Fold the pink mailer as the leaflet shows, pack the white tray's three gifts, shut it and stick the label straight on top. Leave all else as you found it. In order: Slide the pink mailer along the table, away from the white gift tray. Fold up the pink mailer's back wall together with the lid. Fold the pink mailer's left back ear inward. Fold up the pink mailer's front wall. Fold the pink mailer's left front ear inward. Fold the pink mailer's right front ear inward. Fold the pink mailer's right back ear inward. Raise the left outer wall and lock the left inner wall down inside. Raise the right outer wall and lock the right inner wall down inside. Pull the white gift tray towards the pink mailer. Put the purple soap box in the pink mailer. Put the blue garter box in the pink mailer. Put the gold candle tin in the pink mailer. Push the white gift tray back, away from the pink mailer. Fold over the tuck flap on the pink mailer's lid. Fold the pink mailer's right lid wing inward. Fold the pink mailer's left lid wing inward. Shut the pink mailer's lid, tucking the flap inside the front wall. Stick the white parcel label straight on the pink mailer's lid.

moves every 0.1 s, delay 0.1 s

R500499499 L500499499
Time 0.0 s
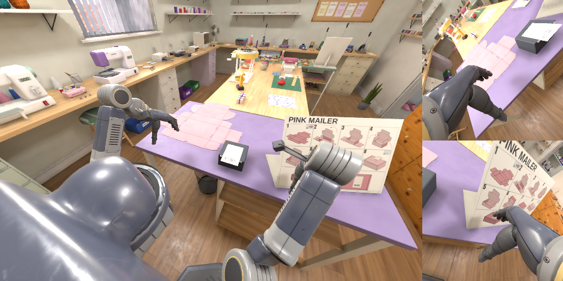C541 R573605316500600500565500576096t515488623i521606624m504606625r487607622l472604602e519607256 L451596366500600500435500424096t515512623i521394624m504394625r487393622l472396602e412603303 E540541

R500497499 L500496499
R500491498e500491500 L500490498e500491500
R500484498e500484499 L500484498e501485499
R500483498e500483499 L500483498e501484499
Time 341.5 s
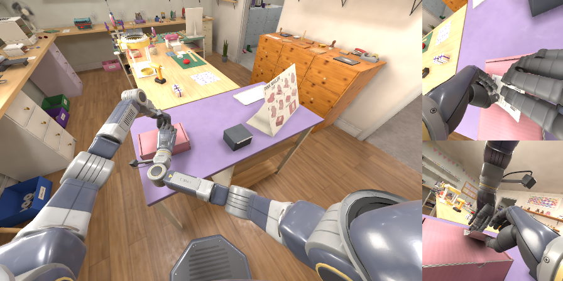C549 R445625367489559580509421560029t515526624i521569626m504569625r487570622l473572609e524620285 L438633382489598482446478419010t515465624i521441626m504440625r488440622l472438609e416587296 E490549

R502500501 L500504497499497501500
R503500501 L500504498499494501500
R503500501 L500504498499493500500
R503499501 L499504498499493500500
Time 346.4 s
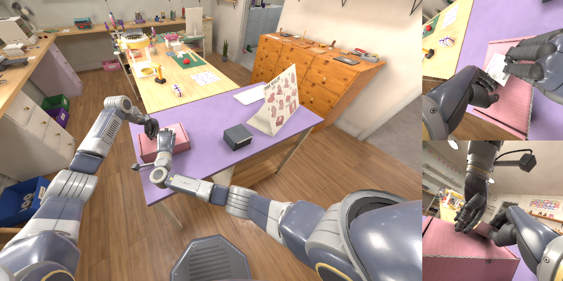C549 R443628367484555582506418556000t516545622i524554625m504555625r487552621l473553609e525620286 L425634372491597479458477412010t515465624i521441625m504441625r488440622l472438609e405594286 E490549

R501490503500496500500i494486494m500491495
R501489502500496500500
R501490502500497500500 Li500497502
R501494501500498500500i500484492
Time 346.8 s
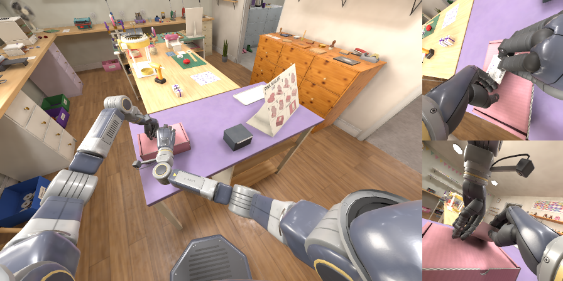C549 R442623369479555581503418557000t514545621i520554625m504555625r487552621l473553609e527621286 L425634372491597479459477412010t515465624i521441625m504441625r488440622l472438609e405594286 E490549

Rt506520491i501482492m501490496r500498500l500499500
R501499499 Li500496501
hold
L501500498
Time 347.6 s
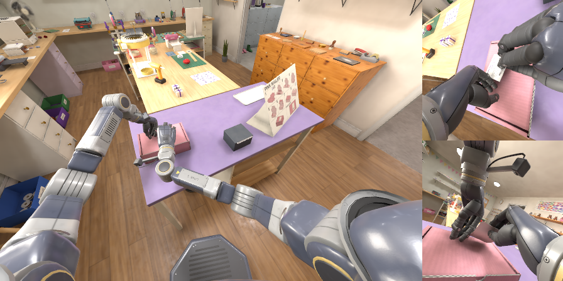C549 R443621369475555580501418557000t515545622i522554625m503555625r487550621l473552609e530622286 L424631372492597478459477412011t515465624i521438627m504441625r488440622l472438609e405592287 E490549

R503497500500493500500 L499485503i500503499
R503499500500493500500 L502488504
R503499500500493500500 L503489504
R503499500500493500500 L503489503
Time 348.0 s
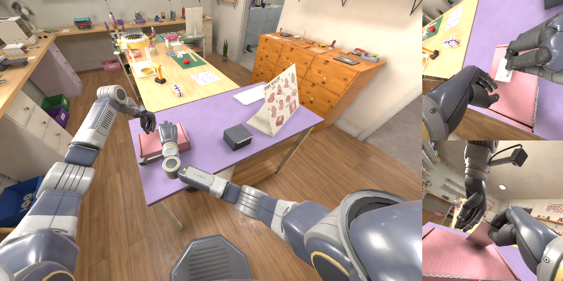C549 R443620370468555577495418557000t515545622i522554625m503555625r487550621l473552609e534623286 L423625374491597478459477412010t515465624i521441625m504441625r488440622l472438609e405588289 E490549

R503500500500494501500m501490494 L503489503
R503501499500494501500 L503490503
R503503498500496500500e508501502 L502493502
R503507497500498500500 L501496500
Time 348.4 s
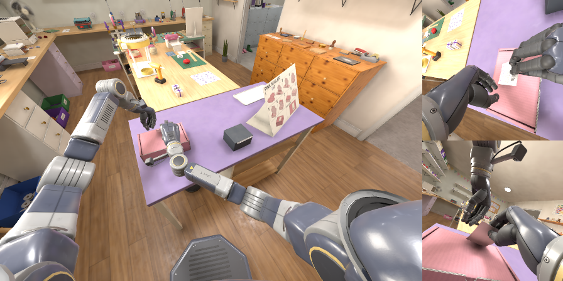C549 R443620370460555573489418556000t515545622i522554625m503554625r487550621l473552609e538624285 L424620376491597478459477412010t515465624i521441625m504441625r488440622l472438609e406585291 E490549

R502509496
R502510496
R502506497
hold
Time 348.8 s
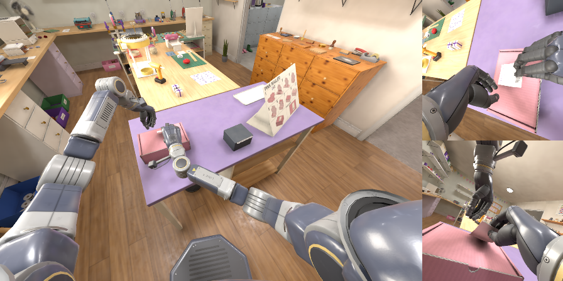C549 R444624369458555572488418556000t515545622i522554625m503554625r487550621l473552609e540625284 L424619376491597478459477412010t515465624i521441625m504441625r488440622l472438609e406584292 E490549

hold
Ri498482491
hold
hold
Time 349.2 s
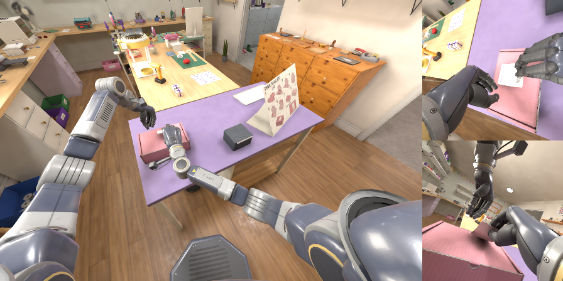C549 R444624368458555572488418556000t514545622i521554625m503554625r487550621l473552609e540625284 L424619376491597478459477412010t515465624i521441625m504441625r488440622l472438609e406584292 E490549

R501498499i502483492
hold
hold
hold
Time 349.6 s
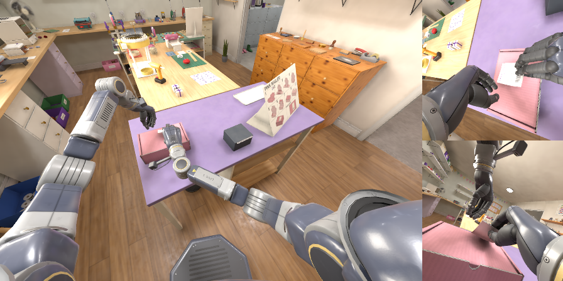C549 R444624368459555572488418556000t515544622i519554625m503554624r487550621l473552609e540625284 L424619376491597478459477412010t515465624i521441625m504441625r488440622l472438609e406584292 E490549

R501501498 L509503502500499501500
R501503498 L518507506500498501500
R502505497 L522509507500497500500
R502505497t504520490i500482491 L521509506500497500500
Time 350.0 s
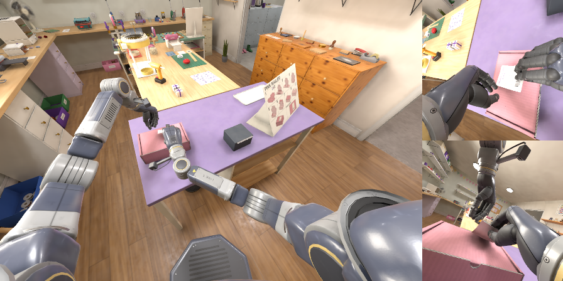C549 R444625368459555572488418556000t515544622i519554625m503554624r487550621l473552609e540625284 L427621378491597478460477411010t515465624i521441625m504441625r488440622l472438609e409585293 E490549

R502504497 L520509506501497500500
R501504497 L519509506
R501503498 L515510505500498500500e509498505
R501502498 L511511502
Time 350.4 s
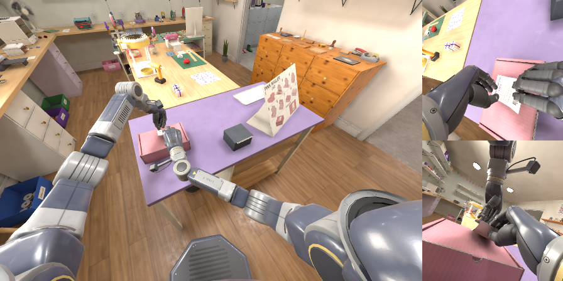C549 R444627367459555572488418556000t516544622i522553625m503554624r487550621l473552609e541626283 L436625381492597478464477410010t515465624i521441625m504441625r488440622l472438609e413586295 E490549

L505511501
L502513499
L501513499
L501511498
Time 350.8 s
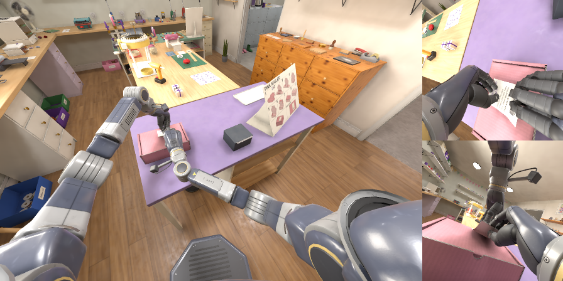C549 R444628367459555572488418556000t516544622i522553625m503554624r487550621l473552609e541626282 L438631382493597478465477409010t515465624i521441625m504441625r488440622l472438609e415587295 E490549

L501507498
hold
Li500498501
Lm500497502
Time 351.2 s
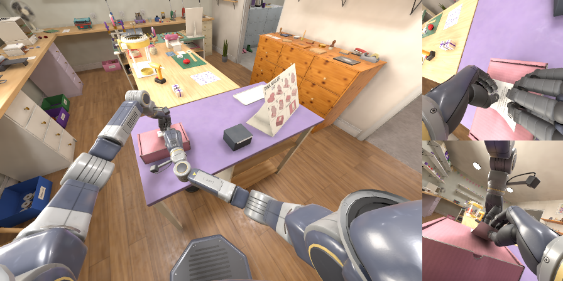C549 R444628367458555572488418556000t516544622i522553625m503554624r487550621l473552609e541626283 L439634382493597479465477409008t515465624i521443625m504443624r488440622l472438609e415588295 E490549

Rt503520491i498482491 Li500497501
Lm500496502
Rt502515493i499486493m501493496 Li500496501
R501498500t502505498i502494498m500498499 Lm500495502
R501497501t501499500i503501500m500501500r500501500l500501500 Li500496501
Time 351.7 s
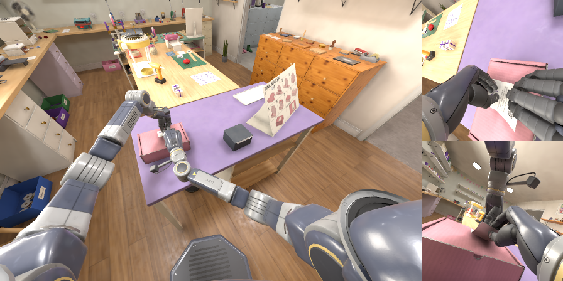C549 R444628367458555572488418556000t514544622i518553624m503554624r487550621l473552609e541626283 L439633382493597479465477409008t515465624i521442625m504443624r488440622l472438609e415588295 E490549

R501497501t501498500i501502500m500502500r500503500l500503500 Li500495501m500495502
R501497501t501500500i501501500m500501500r500501500l500501500 Lm500494502
R501497501t500499500i501502500m500502500r500502500l500502500
R500497501t500496500i501505500m500504500r500505500l500505500 Li501495502
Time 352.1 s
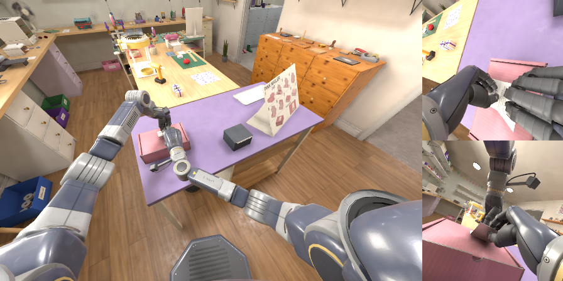C549 R444627368458555572488418556000t516541623i521555625m503556625r487552621l473554609e540626283 L439633382493597478465477409009t515465624i521442625m504442625r488440622l472438609e415588295 E490549

R500497501t499489500i500508500m500508500r500512500l499510500 Lm500495503
R501497501t499491501i500505501m500504501r500509500l500506500 Lm500495503
R501497501t499486501i499507501m500507501r500510500l500510500
R500497502t499488501 Li500495501
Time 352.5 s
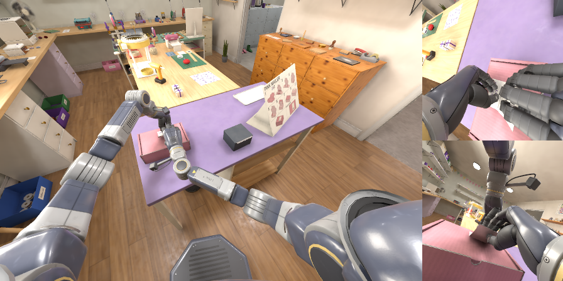C549 R444626369458555572488418556016t516532624i522562625m503562625r487562621l473562609e540625284 L439633382493597479465477409009t515465624i521442625m504441625r488440622l472438609e415588296 E490549

R500497502t499487500i500507500m501506500r500507500l500508500
R500498501i500504500 Li500494501
R501498500t499495500
Rt499499500m500501500
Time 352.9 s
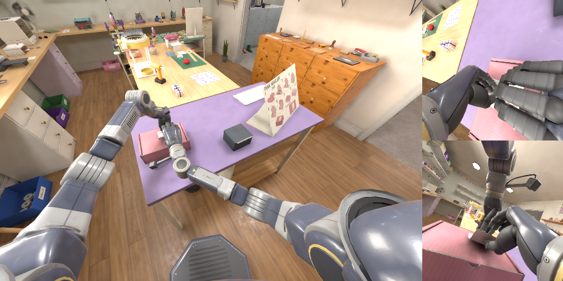C549 R444625369458555572489418556035t515519624i521568625m504568625r487569621l473571609e540625284 L439633382492597479465477409010t515465624i521441625m504441625r488440622l472438609e415588295 E490549

Rt499501500 Lm500494503
Rt499503500
Rt499504501 Li501495502
Rt499505501 Lm499494503
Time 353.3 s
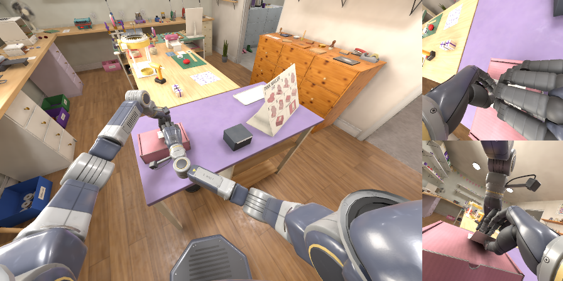C549 R444624369458555572489418556036t515518624i521569625m504569625r487570621l473571609e540625284 L439633382492597479465477409010t515465624i521440625m504441625r488440622l472438609e415588296 E490549

R502500497t499505500 Lm499494502
R503501494
R504501493t499503500
R503501493t500501500 Li500495501
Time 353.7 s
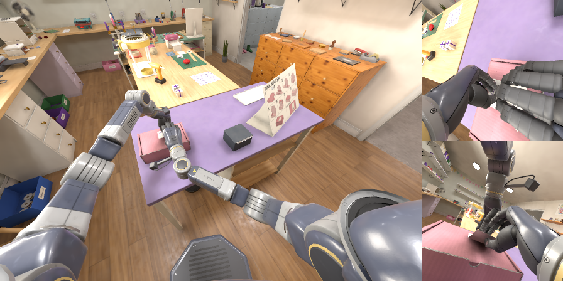C549 R445625368459555572488418556030t515524625i521569625m504569625r487570621l473571609e540626283 L439633382493597479465477409010t515465624i521441626m504440625r488440622l472438609e415588296 E490549

R502501496
hold
hold
hold
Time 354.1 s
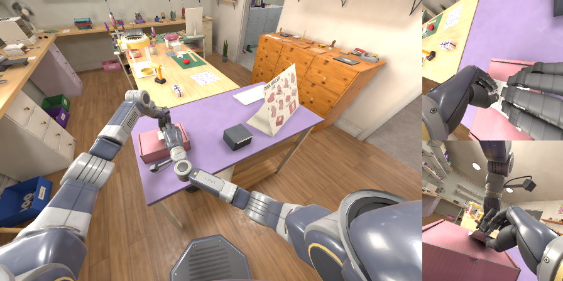C549 R445625366459555572488418556029t515525625i521569625m504569625r487570621l473571609e541627282 L438633382493597479465477409010t515465624i521441625m504440625r488440622l472438609e415588296 E490549

Lm500496502
hold
R500500500
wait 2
R503500494 Lm501496502
R505501489
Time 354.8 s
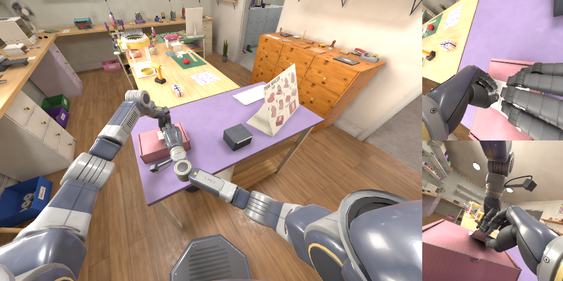C549 R445625366458555572488418556029t515525625i521569625m504569625r487570621l473571609e541627282 L439633382493597479465477409010t515465624i521441625m504440625r488440622l472438609e415588295 E490549

R507501488
R509499488
R515496486
R521493484
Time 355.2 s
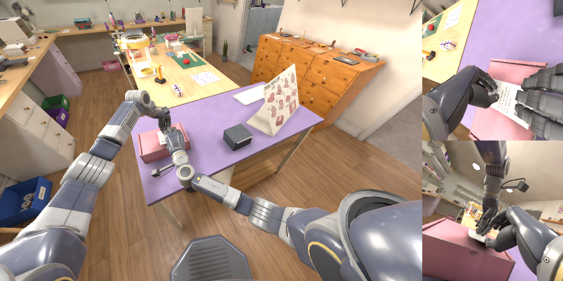C549 R449625361458555572488418556029t515525625i521569625m504569625r487570621l473571609e544629277 L439633382493597479465477409010t515465624i521441625m504440625r488440622l472438609e415588295 E490549

R525493486500499500500
R526493490501497499500t500499500i500502500m500501500r500501500l499502500 Lm499496502
R528494499501492498500 Li500496501
R529495507501487498500t500498500i500502500m500502500r500502500
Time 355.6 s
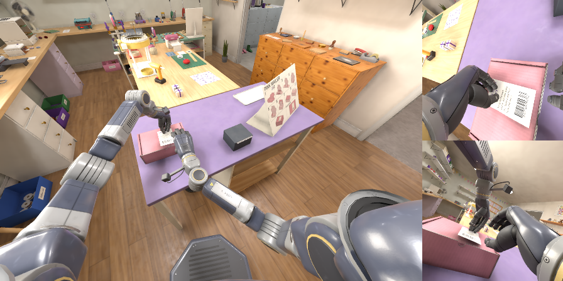C549 R459622356456555571485418555031t515524625i521570625m504570625r487570621l473572609e550633265 L439633382493597479465477409010t515465624i521441625m504440625r488440622l472438609e415588296 E490549

R525494510501487498500l500501500e515500493
R520493510502489499500e523496510 Lm500497502
R518495510502490499500e533492522
R522495511502488498500t501499500i500501500m500501500r500501500l500501500e549482535
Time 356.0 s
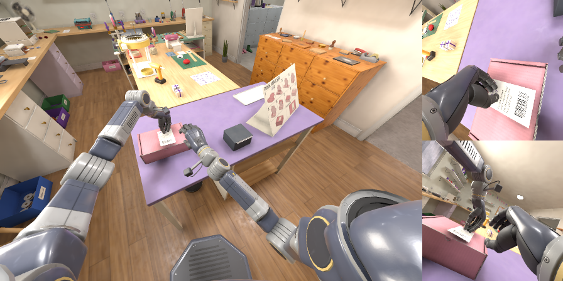C549 R469620359445555563474417549034t514523625i521571625m504571625r487572621l472574609e557633261 L439633382493597479465477409010t515465624i521441625m504441625r488440622l472438609e415588296 E490549

R528496514502485497500
R533499516501484496500t500498500i500502500m500502500r500502500l500502500
R533498516501483496500
R532495516501482497500t500497500i500502500m500502500l500502500
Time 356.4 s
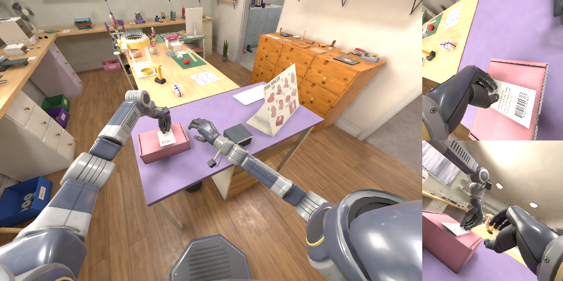C549 R481618365435556552460417539036t515521625i521573625m504573625r487574621l473575609e581620278 L438633382492597479465477409010t515465624i521441625m504441625r488440622l472438609e415588295 E490549

R531494517501482497500t500498500e529450532 Li501495502m500496503
R524495513501486497500e515465522
R510497505e504484511
Re500496503
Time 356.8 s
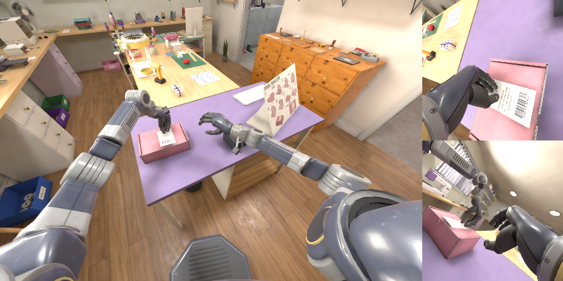C549 R492616370427558537449419527040t515519625i521574626m504574626r487574621l473576609e596600291 L438633382492597479465477409009t515465624i521441626m504441626r488440622l472438609e415588295 E490549

Lm500495502
Li500495501
Lm500495501
hold
Li500496500
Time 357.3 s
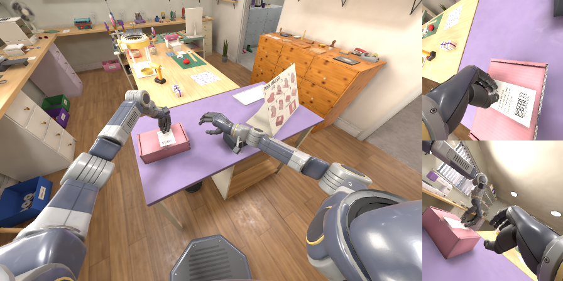C549 R492616370427558537449419527040t515519625i521574626m504574626r487574621l473576609e596599292 L438633382492597479465477409010t515465624i521441626m504441626r488440622l472438609e415588295 E490549

L499504498
R499500499
Lm499496502
R499499499
L499502497
L498494497500504500500
L498487495500508500500
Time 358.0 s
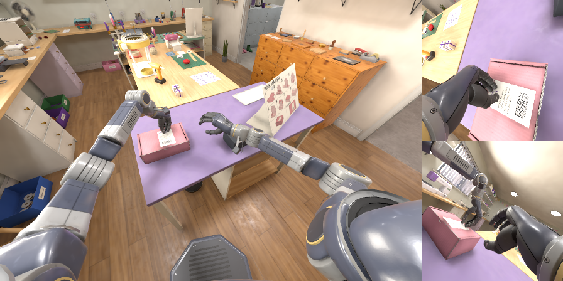C549 R492616370427558537449419527040t515519625i521574626m504574626r487574621l473576609e596599291 L438633382492597479465477409011t515465624i521439625m504440625r488440622l472438609e415588295 E490549

L501484490500507500500i500501500m501500500
L505486483500505500500i500503500m501503499
L507492479i500504500
L508498479m500503499
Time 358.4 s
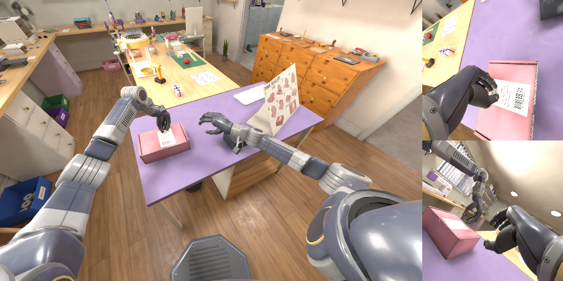C549 R492616370427558537449419527040t515519625i521574626m504574626r487574621l473576609e596599291 L439628378490597480456477413013t515465624i521438626m504438627r488440622l472438609e412589293 E490549

L505506486
L502512494
L501515498
L500514498
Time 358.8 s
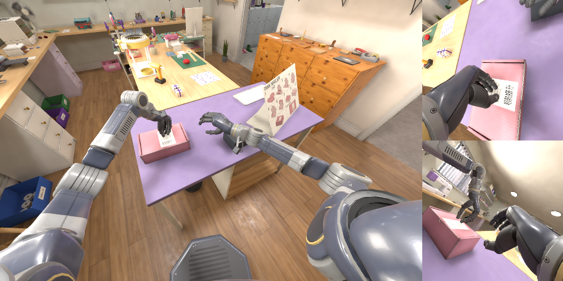C549 R492616370427558537449419527040t515519625i521574626m504574626r487574621l473576609e596599291 L441630372490597480456477413010t515465624i521441626m504441626r488440622l472438609e410593290 E490549

L500509498
L500501499500500500500
L499493498i500499500
L500485498e497491504
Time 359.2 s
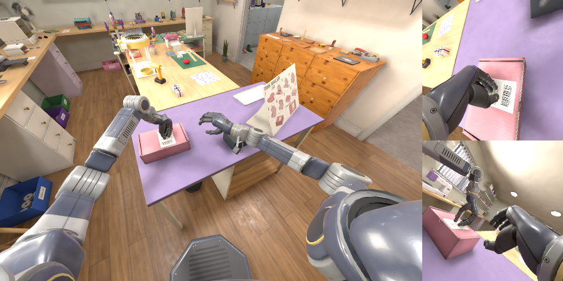C549 R492616370427558537449419527040t515519625i521574626m504574626r487574621l473576609e596599291 L441634372490597480456477413009t515465624i521442625m504441625r488440622l472438609e411595289 E490549

L502483493
L505487486
L507493481
L508498480
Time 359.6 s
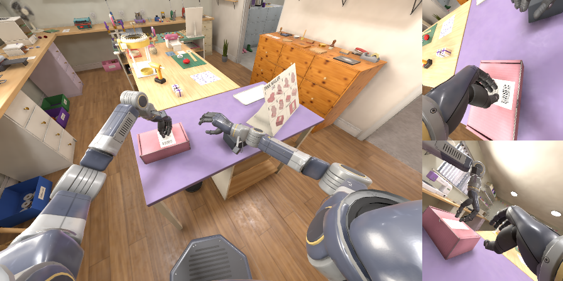C549 R492616370427558537449419527040t515519625i521574626m504574626r487574621l473576609e596599291 L443628369490597480456477413010t515465624i521441625m504441625r488440622l472438609e409594288 E490549

L506506487
L502512494
L500514498
L500514499
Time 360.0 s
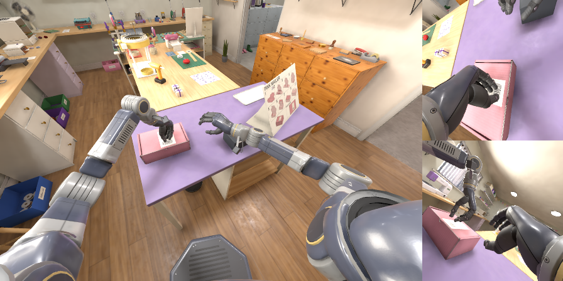C549 R492616370427558537449419527040t515519625i521574626m504574626r487574621l473576609e596599291 L445630364490597479456477413010t515465624i521441625m504441625r488440622l472438609e408598285 E490549

L500509499
L500501498
L500491498
L498482499
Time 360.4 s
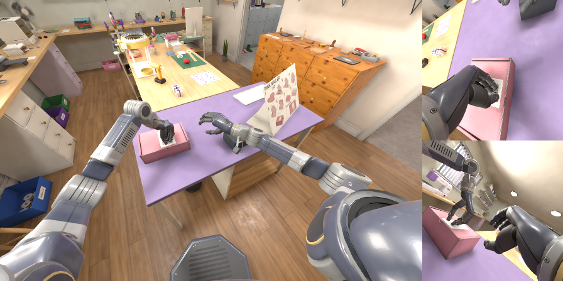C549 R492616370427558537449419527040t515519625i521574626m504574626r487574621l473576609e596599291 L445634364490597479456477413010t515465624i521441625m504441625r488440622l472438609e408600284 E490549

L490476498
L481473495e488486501
L473471493
L468470492
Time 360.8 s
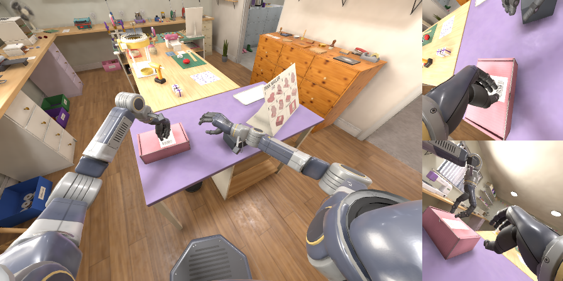C549 R492616370427558537449419527040t515519625i521574626m504574626r487574621l473576609e596599291 L441624363490597479456477413010t515465624i521441625m504441625r488440622l472438609e405596285 E490549

L466470492
L468472492
L480483495
L494494498
